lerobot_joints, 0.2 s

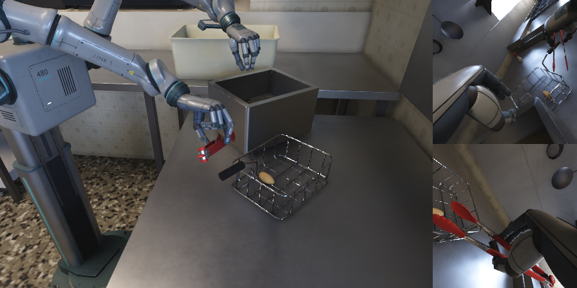R joints 138 1 36 91 -101 -49 97, 676 -14 218, 43 -30 -85, 89 29 35, 31, tips 14 21 122, 24 68 123, 6 67 123, -8 30 74, -17 31 66. L joints 158 15 -15 89 -138 51 74, 633 291 308, 28 -14 -95, -78 55 -31, 27, tips 15 -27 122, 23 -68 123, 6 -69 123, -8 -31 78, -18 -32 70. Torso joints 787. Camera 925 -547 592, -36 76 -55, 91 42 -2
{"right_j1.pos": 137.7, "right_j2.pos": 1.1, "right_j3.pos": 35.6, "right_j4.pos": 91.4, "right_j5.pos": -100.6, "right_j6.pos": -48.6, "right_j7.pos": 97.1, "right_grip.pos": 33, "right_thumb_x.pos": 14.5, "right_thumb_y.pos": 21.5, "right_thumb_z.pos": 122.3, "right_index_x.pos": 23.7, "right_index_y.pos": 67.6, "right_index_z.pos": 123.3, "right_middle_x.pos": 6.0, "right_middle_y.pos": 66.9, "right_middle_z.pos": 123.3, "right_ring_x.pos": -8.4, "right_ring_y.pos": 30.5, "right_ring_z.pos": 74.1, "right_little_x.pos": -17.5, "right_little_y.pos": 31.4, "right_little_z.pos": 66.3, "left_j1.pos": 158.3, "left_j2.pos": 14.9, "left_j3.pos": -15.5, "left_j4.pos": 88.7, "left_j5.pos": -138.1, "left_j6.pos": 51.0, "left_j7.pos": 74.4, "left_grip.pos": 29, "left_thumb_x.pos": 15.1, "left_thumb_y.pos": -26.6, "left_thumb_z.pos": 122.0, "left_index_x.pos": 23.3, "left_index_y.pos": -67.7, "left_index_z.pos": 123.3, "left_middle_x.pos": 6.5, "left_middle_y.pos": -68.5, "left_middle_z.pos": 122.6, "left_ring_x.pos": -8.3, "left_ring_y.pos": -31.4, "left_ring_z.pos": 78.4, "left_little_x.pos": -18.3, "left_little_y.pos": -32.2, "left_little_z.pos": 70.2, "t1.pos": 786.7}

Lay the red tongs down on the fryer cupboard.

{"right_j1.pos": 139.7, "right_j2.pos": 3.8, "right_j3.pos": 34.2, "right_j4.pos": 98.2, "right_j5.pos": -98.0, "right_j6.pos": -50.5, "right_j7.pos": 105.4, "right_grip.pos": 17, "right_thumb_x.pos": 14.1, "right_thumb_y.pos": 25.8, "right_thumb_z.pos": 121.5, "right_index_x.pos": 23.3, "right_index_y.pos": 66.7, "right_index_z.pos": 123.0, "right_middle_x.pos": 6.6, "right_middle_y.pos": 64.4, "right_middle_z.pos": 122.6, "right_ring_x.pos": -8.8, "right_ring_y.pos": 30.1, "right_ring_z.pos": 73.6, "right_little_x.pos": -16.8, "right_little_y.pos": 32.2, "right_little_z.pos": 67.7, "left_j1.pos": 158.3, "left_j2.pos": 14.9, "left_j3.pos": -15.5, "left_j4.pos": 88.7, "left_j5.pos": -138.1, "left_j6.pos": 51.0, "left_j7.pos": 74.4, "left_grip.pos": 29, "left_thumb_x.pos": 15.1, "left_thumb_y.pos": -26.2, "left_thumb_z.pos": 121.8, "left_index_x.pos": 23.3, "left_index_y.pos": -67.7, "left_index_z.pos": 123.3, "left_middle_x.pos": 6.7, "left_middle_y.pos": -69.1, "left_middle_z.pos": 121.8, "left_ring_x.pos": -8.4, "left_ring_y.pos": -31.0, "left_ring_z.pos": 77.7, "left_little_x.pos": -18.1, "left_little_y.pos": -32.4, "left_little_z.pos": 70.6, "t1.pos": 786.7}
